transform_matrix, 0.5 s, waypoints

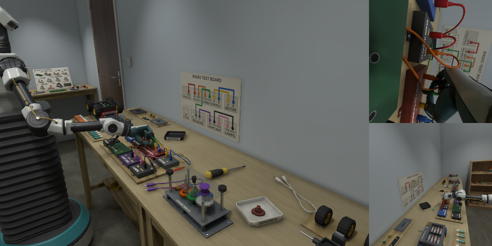R 536 -631 55, 49 -68 -54, 83 55 7, 0, tips 17 36 107, 18 56 109, 7 45 62, -10 43 56, -22 41 51. Base. Camera 26 -1675 533, 53 79 -31, 83 -56 -3
matrix: -0.250 0.835 0.491 0.536 0.486 0.546 -0.682 -0.631 -0.838 0.068 -0.542 0.055; gripper: 0.000; thumb: 0.017 0.036 0.107; index: 0.018 0.056 0.109; middle: 0.007 0.045 0.062; ring: -0.010 0.043 0.056; little: -0.022 0.041 0.051
base: 0.000 0.000 0.000

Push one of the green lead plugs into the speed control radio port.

matrix: -0.252 0.836 0.488 0.535 0.490 0.545 -0.681 -0.631 -0.835 0.067 -0.547 0.049; thumb: 0.021 0.062 0.088; index: 0.025 0.031 0.089; little: -0.021 0.041 0.051
